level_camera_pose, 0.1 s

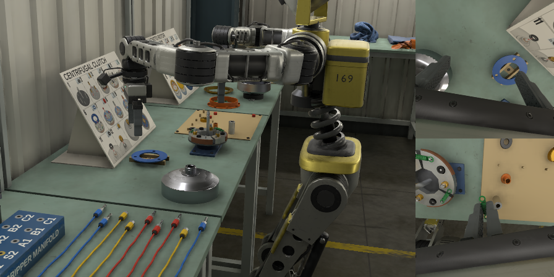R 55 430 1763, 0 100 0, -9 0 100, 8. L -186 424 1414, 0 100 0, -25 0 97, 110. Base. Camera 560, 1 31 95, 100 -3 0
R514607691500600500491500600008 L454606604500600500475500597110 B500500500

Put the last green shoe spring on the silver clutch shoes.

R511604678500600500488500599000 L454606603
